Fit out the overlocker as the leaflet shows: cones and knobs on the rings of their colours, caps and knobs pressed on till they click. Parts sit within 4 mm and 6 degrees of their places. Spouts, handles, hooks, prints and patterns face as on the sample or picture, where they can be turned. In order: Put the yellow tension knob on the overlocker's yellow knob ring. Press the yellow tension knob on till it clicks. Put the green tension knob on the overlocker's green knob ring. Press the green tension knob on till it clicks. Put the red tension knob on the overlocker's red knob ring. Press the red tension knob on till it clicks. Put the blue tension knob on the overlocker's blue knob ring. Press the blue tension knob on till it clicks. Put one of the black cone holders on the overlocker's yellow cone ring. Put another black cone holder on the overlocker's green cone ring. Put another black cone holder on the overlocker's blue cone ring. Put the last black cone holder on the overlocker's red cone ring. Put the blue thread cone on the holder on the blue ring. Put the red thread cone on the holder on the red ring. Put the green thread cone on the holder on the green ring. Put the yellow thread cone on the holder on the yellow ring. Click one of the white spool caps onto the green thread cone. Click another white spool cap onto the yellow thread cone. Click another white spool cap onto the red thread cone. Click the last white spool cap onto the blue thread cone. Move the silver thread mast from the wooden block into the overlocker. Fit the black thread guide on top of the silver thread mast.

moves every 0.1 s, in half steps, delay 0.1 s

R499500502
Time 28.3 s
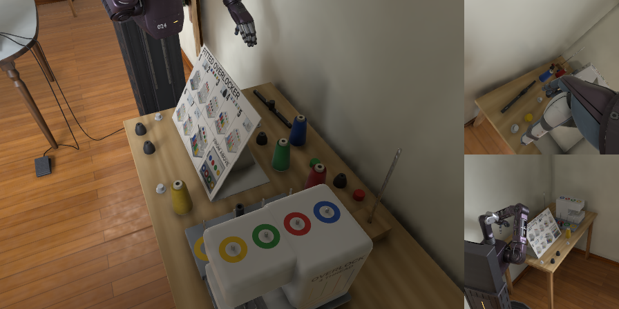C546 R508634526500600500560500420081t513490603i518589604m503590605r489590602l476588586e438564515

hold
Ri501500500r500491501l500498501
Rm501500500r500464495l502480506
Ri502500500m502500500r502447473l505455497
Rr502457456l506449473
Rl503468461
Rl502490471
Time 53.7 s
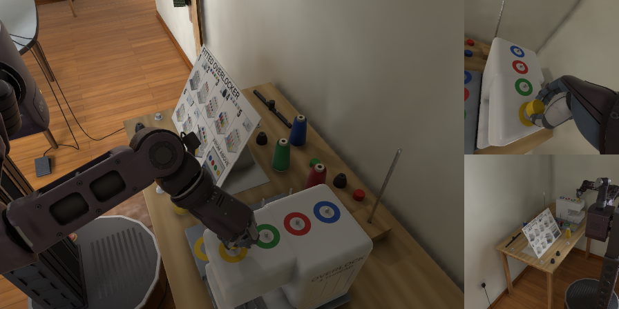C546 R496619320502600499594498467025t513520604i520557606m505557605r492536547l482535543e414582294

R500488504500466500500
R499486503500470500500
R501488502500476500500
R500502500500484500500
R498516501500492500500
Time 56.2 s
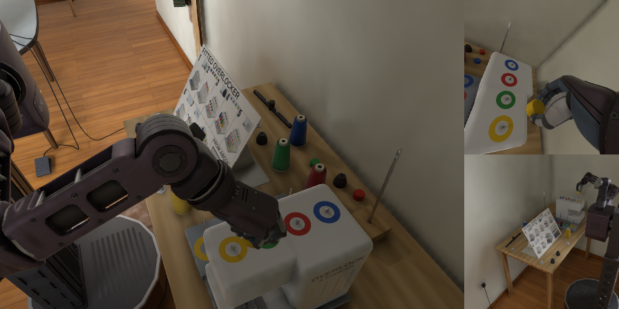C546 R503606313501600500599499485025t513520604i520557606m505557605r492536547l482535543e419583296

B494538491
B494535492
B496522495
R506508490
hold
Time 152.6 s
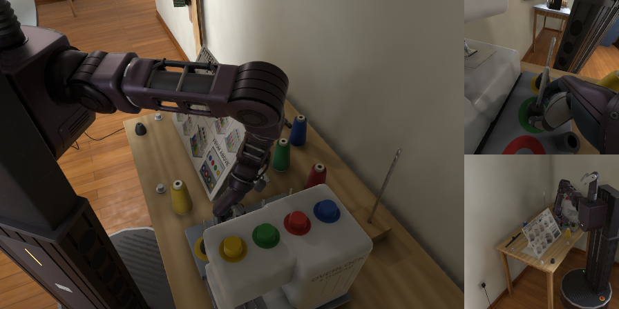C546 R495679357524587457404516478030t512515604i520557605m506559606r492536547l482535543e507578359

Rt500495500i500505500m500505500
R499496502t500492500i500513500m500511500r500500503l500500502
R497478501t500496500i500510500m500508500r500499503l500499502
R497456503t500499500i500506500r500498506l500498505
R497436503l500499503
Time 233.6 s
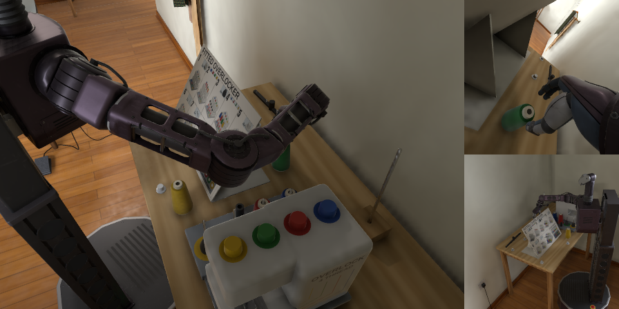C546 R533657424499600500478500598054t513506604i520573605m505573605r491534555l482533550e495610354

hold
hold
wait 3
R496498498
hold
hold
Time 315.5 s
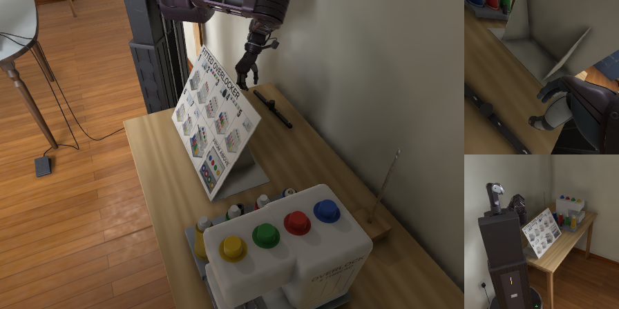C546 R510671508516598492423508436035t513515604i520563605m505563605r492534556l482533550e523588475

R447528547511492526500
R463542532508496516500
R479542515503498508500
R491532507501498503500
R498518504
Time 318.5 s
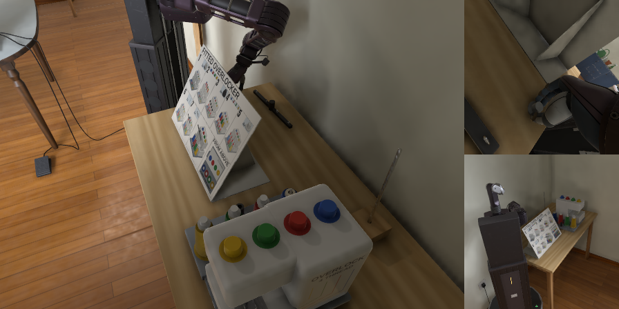C546 R499688517500600500427500432018t513524605i520555605m505554605r492534556l482533550e526602486

Rt500505500i500496500m500495500
Rt499500500i500495500m500499500
Rt500502500i500499500
Rt500508498i500498499m500497499r500500499l500500499
R499494502t501514496i499497499m500495498r500500497l500500498
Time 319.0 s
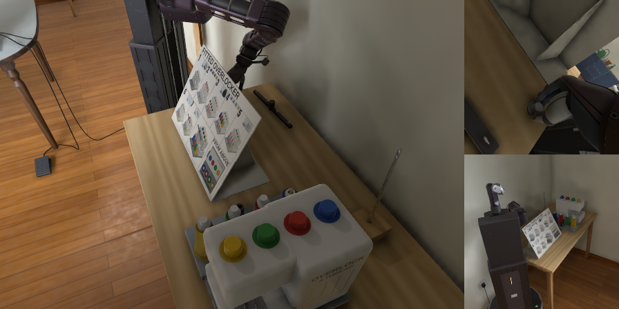C546 R499688517500600500427500432013t513525605i520551606m505551605r492534556l482533550e526602486

R500484500t501511497
R501466498t501510497i499494498m500494497l501500498
R506452492m500493497r500500498l501500498e504454486
R512450472r500500498
R521456450t501511497m499494498r500500498l500500498
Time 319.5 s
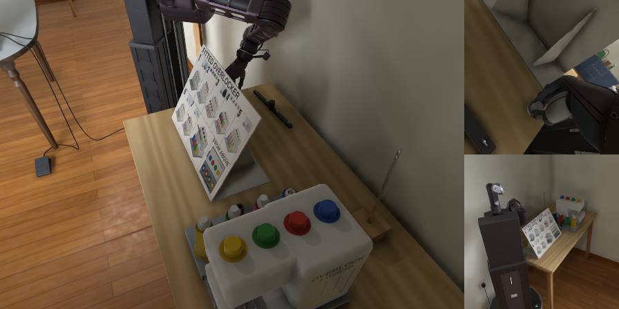C546 R501679514500600500427500432011t513527605i520551605m506549605r492533552l483533547e526594483

R531460426e481434442
R540460410r500500498l500500498e474420443
R546462407500500496500t500512496m500495498r500500498e464424437
R554466408500502489500t500513496i499494498r500501498l500501498e454440433
R566480421504504480500t501515495i499493498m500494498
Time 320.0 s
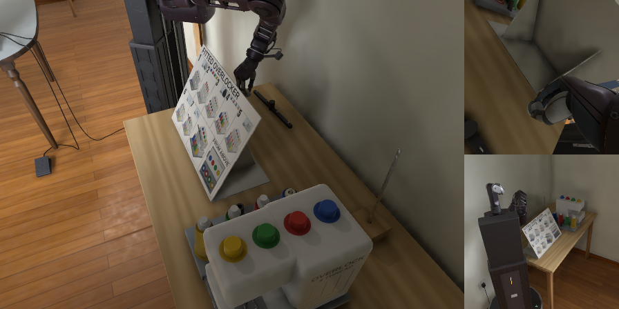C546 R510670494502600501426502432010t513527605i520551605m505549605r492533549l482533544e521579470

R579494436506504470500t501514495m500494497r500501499
R583504446507504464500r500501499l500501499
R585506447506504461500
R583506446506502459500e468496467
R581504441504498458500e469498470
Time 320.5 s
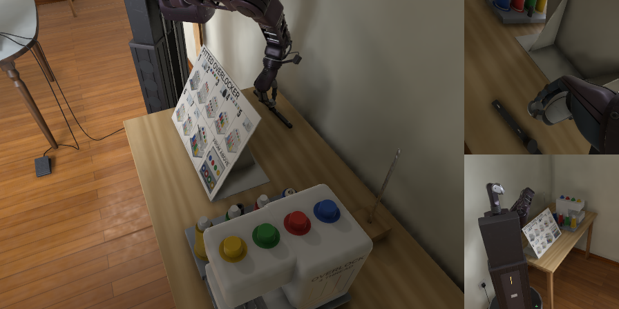C546 R533669477532594507429529436010t513528604i520552605m505549605r492535548l482535543e508573455

R577502435502494460500i498492497r499501499e468502469
R573498431499492461500
R567494428499488461500
R563490429497486462500
R554488429492484462500
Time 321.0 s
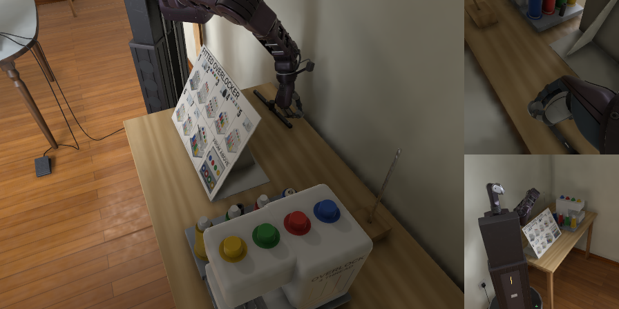C546 R551669460559580511446549432010t513528604i520551605m505549605r491536547l482535542e501574449

R549484430491482464500
R543480434489478465500
R540476436488476467500
R535470443486476470500
R533466447486476472500
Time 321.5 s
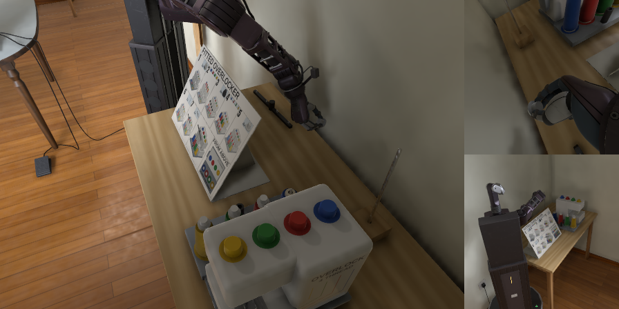C546 R564663443577561518475555420010t513528604i520551605m505549605r491536547l482535542e492578442

R529462452484474471500
R525458456483472473500
R521456461483472478500
R518454467483472480500
R513452469482470481500
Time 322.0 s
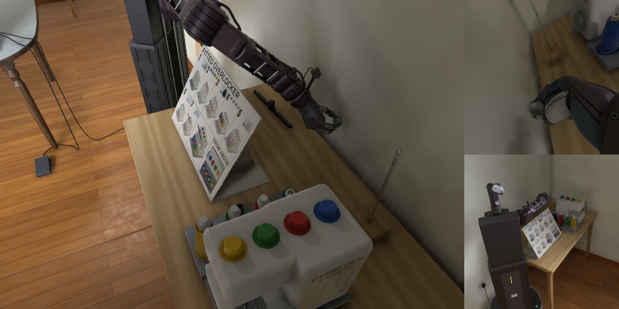C546 R571653431583547530507545411010t513528604i520551605m505549605r491536547l482535542e482581437

R510452472481468483500
R505454474479468489500
R498456473477470493500
R494460474476470496500
R490466472474470500500
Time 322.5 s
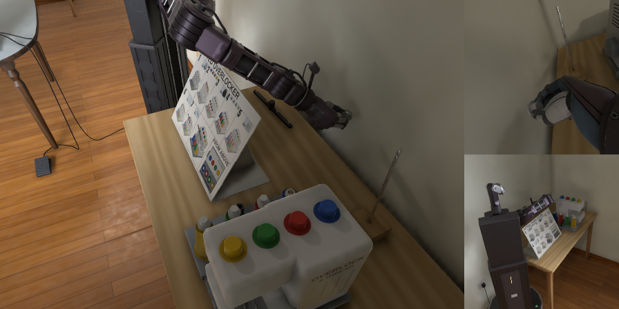C546 R572641424578545544536526410010t513528604i520551605m505549605r491536547l482535542e474582434

R483474469474472506500
R475480466473474512500
R471486460473478517500e492484499
R467492454472482521500e490492498
R461500449470488524500e490492498
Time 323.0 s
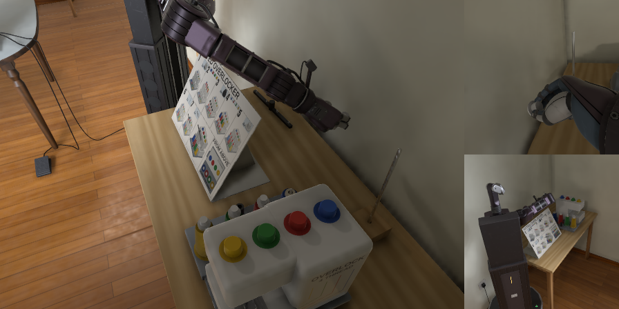C546 R566637414562562548554510417010t513528604i520551605m505549605r491536547l482535542e470579434

R458502445471492527500e496486500
R457504443470494529500e496492500
R455506442472498530500e496494500
R450506438472500530500e496498498
R448504437474502530500e498498499
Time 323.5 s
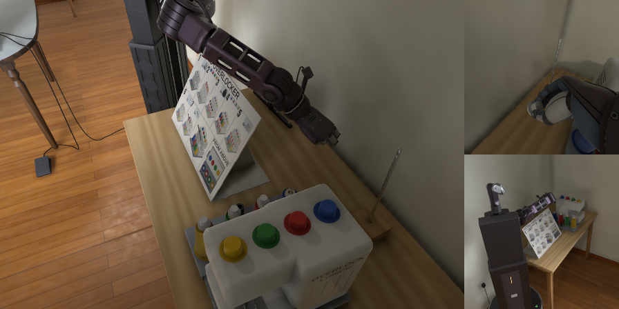C546 R555639399542585533557504418010t513528604i520551605m505549605r491536547l482535542e468577433

R445504435473504532500e498502499
R445504435474508530500e496508498
R445504435474510530500e496514498
R442504437474510530500e494520498
R443508444477510529500e499520497
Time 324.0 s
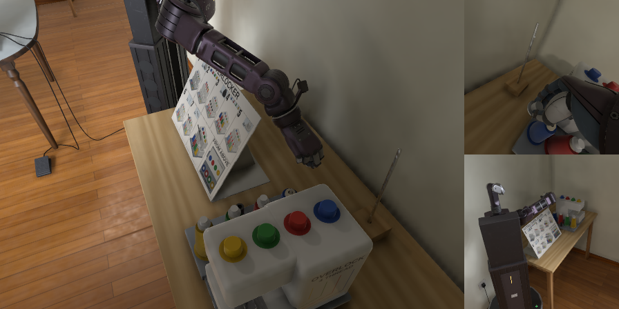C546 R540641381518598511552500415010t513528604i520551605m505549605r491536547l482535542e467577433

R451512451479508524500e503520497
R468522469485506515500e505522498
R480530485492504510500e504524500
R491524496e504520500
Re500512500
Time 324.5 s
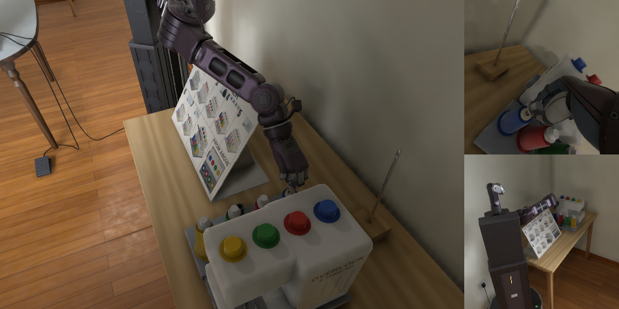C546 R530647371502600497547497412010t513528604i520551605m505549605r491536547l482535542e467584433

R501500503
hold
hold
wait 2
Rt500513496m500494498
hold
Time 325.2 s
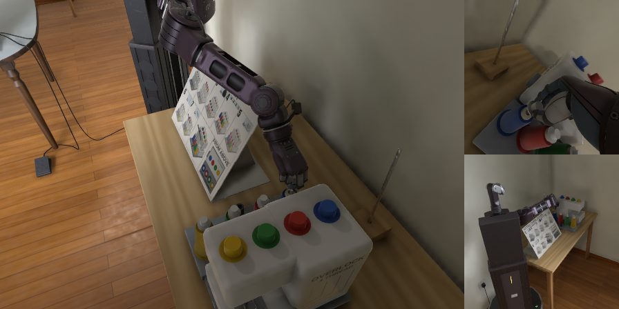C546 R531647371502600497547496412010t513528604i520551605m505549605r491536547l482535542e467584433

R498496504
hold
R498498504
hold
hold
R498504504495500507500t501520493i499489497m499491496
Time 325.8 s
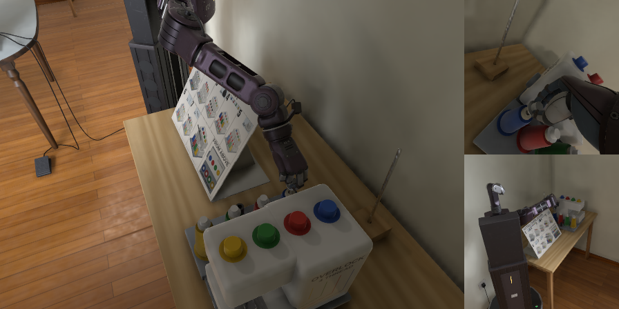C546 R531647371502600497547496412010t513527604i520551605m506549605r491536547l482535542e467584433

R498508504493500510500t502522492i498488496m499490495
R499512502493500510500
R499516502i497487495m500490495
R498520504498500504500
R498522504i498486495
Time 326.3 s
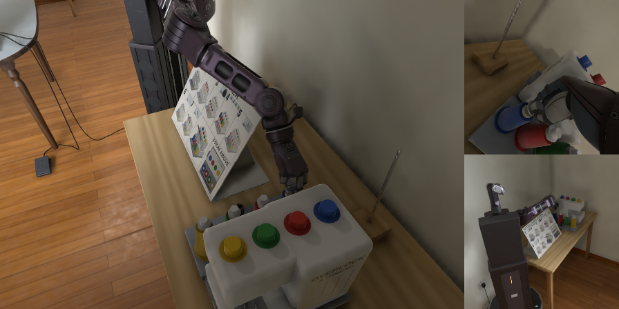C546 R530650371496600493548496412008t512529604i520551606m505548605r491536547l482535542e470585433

R498522504t502515495i498489496m499494497
R498522504
R498524504t502516494m499493497
R499532502t503518493i498488495m500492496
Rt503521492i498489496m500490495
